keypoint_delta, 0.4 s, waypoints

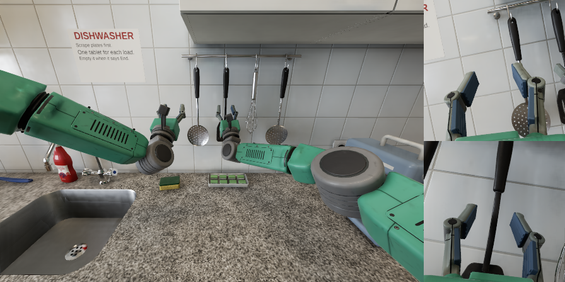R 62 106 701, -10 -63 77, 99 1 13, 50. L -135 84 558, 6 -46 89, 100 0 -7, 50. Base. Head 0 20. Camera 475, 0 35 94, 100 0 0

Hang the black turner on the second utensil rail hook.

R501500386 L500500500 B500500500
